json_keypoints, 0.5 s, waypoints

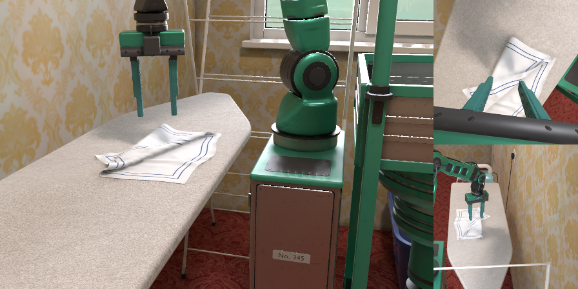R 551 245 921, -2 -2 -100, -95 -32 3, 60. Camera 172 1146 1171, 25 -91 -32, -96 -26 0
{"arm": {"points": [553.7, 247.3, 1040.9, 588.9, 257.7, 919.9, 513.4, 231.9, 922.0]}}

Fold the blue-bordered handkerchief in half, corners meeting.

{"arm": {"points": [632.0, 336.2, 1007.8, 672.4, 334.9, 887.9, 592.7, 338.0, 887.6]}}
